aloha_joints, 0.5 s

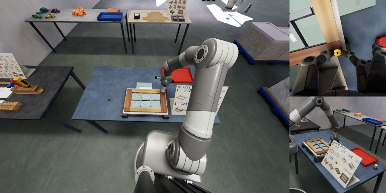R joints 4 42 18 100 -32 47 21, 612 99 920, 0 0 -100, 99 -15 0, 18, tips 0 -23 175, 30 109 169, 0 19 177, -30 111 169. Torso joints 825. Base. Head 11 57. Camera 9 170 1681, 53 11 -84, 19 -98 0
[0.068, 0.738, 0.321, 1.750, -0.550, 0.823, 0.363, 0.12, 0.000, -0.023, 0.175, 0.030, 0.109, 0.169, 0.000, 0.019, 0.177, -0.030, 0.111, 0.169, 0.825, 0.000, 0.000, 0.000, 0.195, 0.996]

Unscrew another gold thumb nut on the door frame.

[0.221, 0.783, 0.525, 1.752, -0.778, 0.881, -0.589, 0.02, 0.000, -0.008, 0.170, 0.030, 0.099, 0.175, 0.000, -0.005, 0.167, -0.030, 0.107, 0.170, 0.825, 0.000, 0.000, 0.000, 0.193, 0.996]
